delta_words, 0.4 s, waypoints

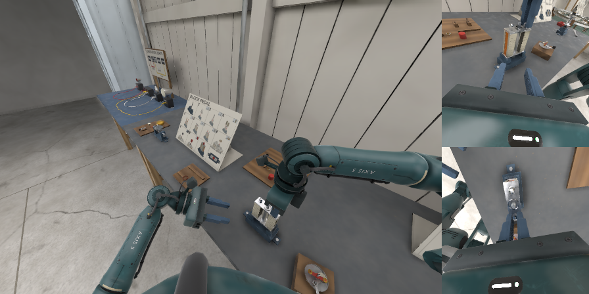R 161 405 230, 0 100 0, 67 0 74, 9. L 15 452 249, 94 34 -4, -5 2 -100, 40. Base. Camera 546, 0 60 80, 100 0 0

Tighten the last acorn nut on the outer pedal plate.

R right 0 cw 43 close 9 L right 0 tipaway 0 B500500500
